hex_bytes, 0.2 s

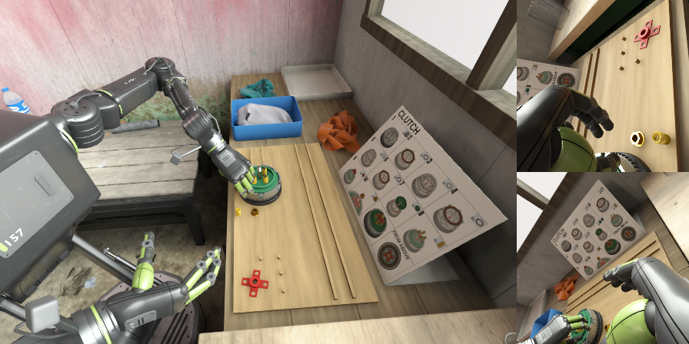R -148 400 240, 13 11 98, 96 24 -16, 96, tips 15 -12 123, 21 106 124, 4 106 125, -13 107 122, -28 104 102. L -70 565 527, 29 95 12, -60 8 79, 26, tips 15 -26 124, 24 -67 125, 6 -67 126, -10 -40 66, -22 -39 59. Base. Camera 1477, -3 69 73, 100 4 0

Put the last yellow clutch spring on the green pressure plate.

8008008008008008000008008008008008008008008008008008008008008008008917F785489D8749C4BB2800800800800800800800800800800800800800800800800800800
